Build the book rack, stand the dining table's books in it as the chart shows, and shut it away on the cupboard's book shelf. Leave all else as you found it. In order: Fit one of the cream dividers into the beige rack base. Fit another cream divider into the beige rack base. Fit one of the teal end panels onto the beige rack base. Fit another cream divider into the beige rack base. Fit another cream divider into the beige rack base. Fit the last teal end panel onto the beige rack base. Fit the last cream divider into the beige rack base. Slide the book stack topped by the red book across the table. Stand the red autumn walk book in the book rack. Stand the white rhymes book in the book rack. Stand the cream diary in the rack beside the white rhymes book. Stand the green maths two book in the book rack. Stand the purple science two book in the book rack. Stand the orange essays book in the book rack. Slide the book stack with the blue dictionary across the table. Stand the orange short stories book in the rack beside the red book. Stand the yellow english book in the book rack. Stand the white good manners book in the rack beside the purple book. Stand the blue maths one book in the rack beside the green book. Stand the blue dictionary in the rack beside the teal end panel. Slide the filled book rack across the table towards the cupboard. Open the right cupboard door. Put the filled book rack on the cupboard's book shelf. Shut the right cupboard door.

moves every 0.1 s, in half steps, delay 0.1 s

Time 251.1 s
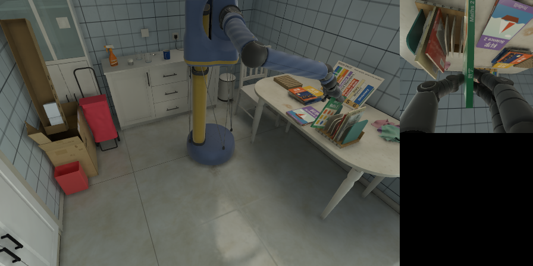C540 R721675553563565543447494585004t500487675i515513678m485513678e562586503

R492500502512502475500
R492508502512502475500
R488514500511500476500
R489520499510498478500
R490522497511500476500
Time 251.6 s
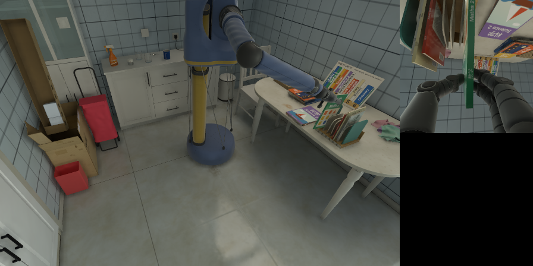C540 R720677554574546548447497585004t500487675i515513678m485513678e556586503

R490524497513500477500
R490524497512500479500
R494520499511498481500
R495514502507498483500
R496510500505500487500
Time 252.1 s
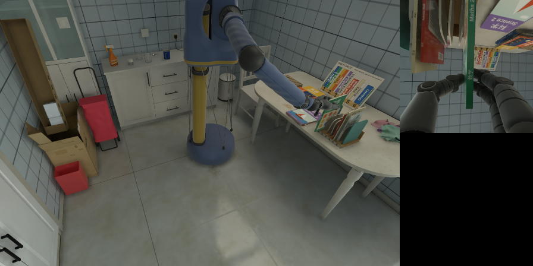C540 R718684552581526553445498584004t500487675i515513678m485513678e559591503

R496504500505500491500
R496500503503500495500
R497498501
hold
R499496502501500498500
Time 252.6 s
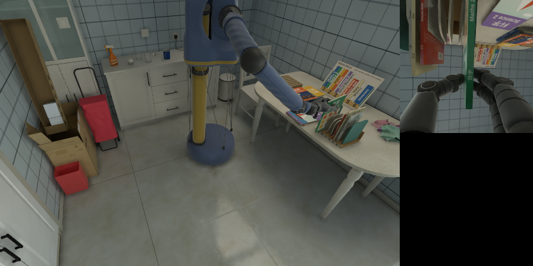C540 R718685552582520554445498584004t500487675i515513678m485513678e561593504

R498496503
hold
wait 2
R497494501
hold
hold
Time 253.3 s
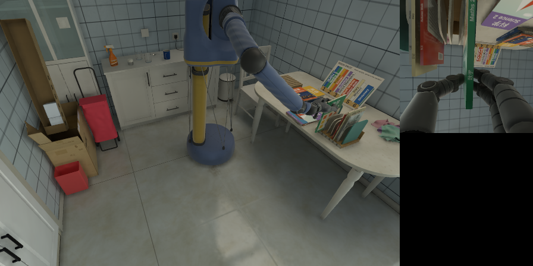C540 R718685552582520554445498584004t500487675i515513678m485513678e562593504

R496494503
hold
hold
R506500506500502500500
R512504507501502503500
R517506507502502505500e522506501
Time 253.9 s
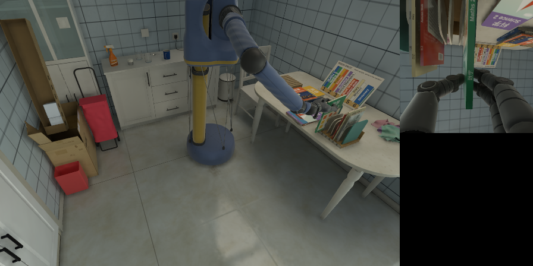C540 R718686552582521553446498584004t500487675i515513678m485513678e562593504

R515504506500502504500e522500501
R510498506e513502501
R502498505499500502500e511504501
R496498503
hold
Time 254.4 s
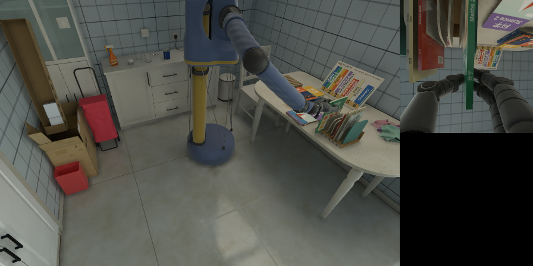C540 R721687553582524553446496584004t500487675i515513678m485513678e565594504

Rt500515493i500486494m500487494
Rt500505498i500495498m500496498
Rt500499500i500501500m500501500
Rt500498500i500502500m500502500
Rt500497500i500503500m500503500
Rt500496500i500504500m500504500
Rt500491500i500509500m500508500
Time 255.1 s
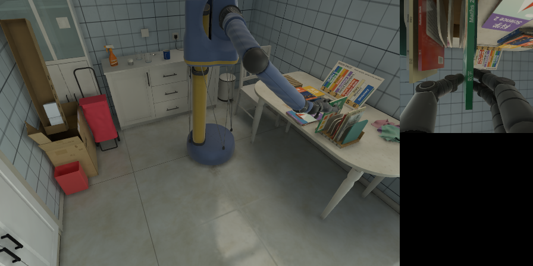C540 R721688553582524553446496584010t500484676i515515678m485516678e565594504

Rt500493501i500507500
hold
hold
R494496499
R462500481
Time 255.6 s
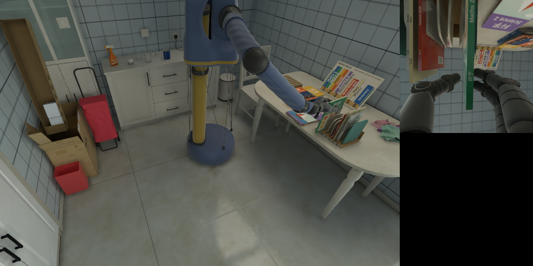C540 R721688553582524553446496584025t500475677i515523678m485524678e565594504

R430502461t500505500i500495500m500495500
R414506449i500494500m500494500
R418516454499500502500t500506500i500494500m500494500
R446548470496504507500t500505500i500494500m500494500
R474578490491508511500t500505500i500494500m500494500
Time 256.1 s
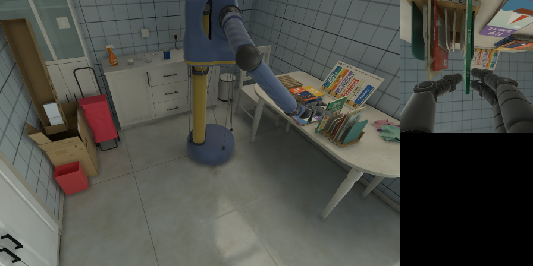C540 R705690543582524552447496585015t500480677i515518678m485519678e554589503

R491596504489508515500t500505500i500494500m500494500
R493598505489510515500t500505500i500494500m500494500
R493594505488510514500t500505500i500494500m500494500
R490592501488510514500t500503500i500498500m500498500
R492580502490508513500t500506498i500495498m500494498
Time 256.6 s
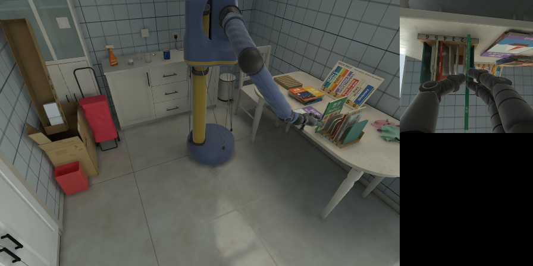C540 R701715542582538544454498589000t500488677i515509679m485510679e560595504

R494566503491506511500t500513494i500489495m500489495
R495546504493506508500t500519490i500484493m500484493e529520505
R496530503495504504500e523512504
R498516503498502503500t500510495i500492496m500492496
R496508503t500504498i500497499m500497499
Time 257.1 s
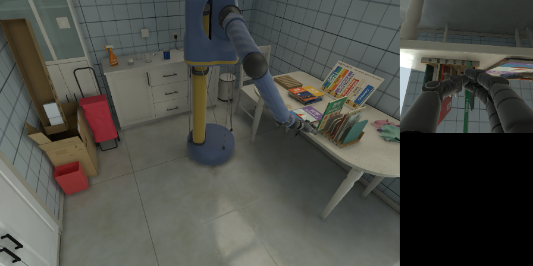C540 R700731541581546537458500591000t500495675i515504677m485504677e566600505

R497500501t500498501i500502501m500502501
hold
hold
hold
R510520510
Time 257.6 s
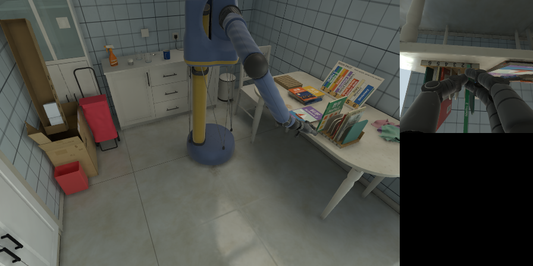C540 R700733542580548536459500591000t500492676i515506678m485506678e567600505

R524540518i500499500
R536534525m500499500
R540510523t500501500
R538496522
R538494522
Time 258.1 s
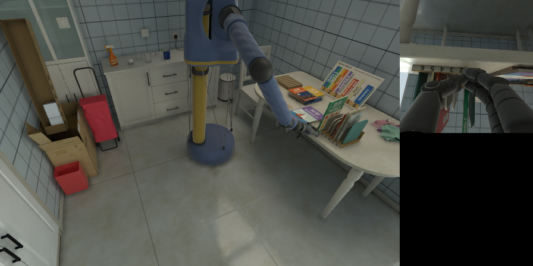C540 R708739546580547537459500591000t500492676i515505678m485505678e575606507

R538496522
R537496521
R524496514
R511496509
hold
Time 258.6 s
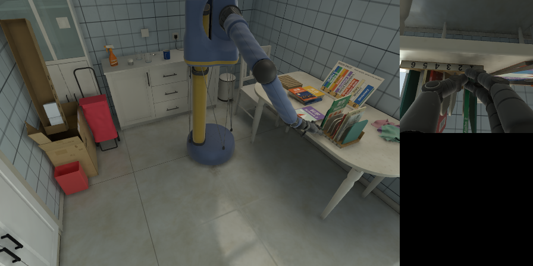C540 R716739550580548536459500591000t500492676i515505678m485505678e580609509

R501494503
hold
hold
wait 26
R484494496t500499500i500501500m500501500
R466486490499500502500t500498500i500502500m500502500e485486494
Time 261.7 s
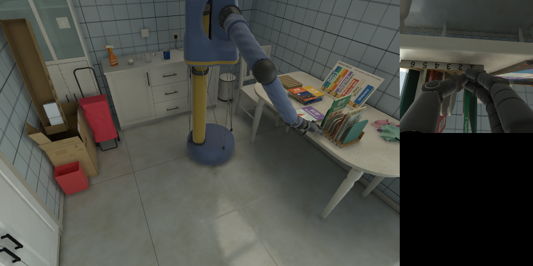C540 R717739550580548536459500591000t500492676i515505678m485505678e581609509

R438470495496500507500t500489500i500511500m500511500e458462485
R422452509493500512500t500481501i500516500m500516500e433446481
R412452531491502520500t500474500i500522500m500522500e427440482
R410462553489500528500t500474501i500525501m500525501e432446487
R412468563489500533500t500472500i500530501m500530501
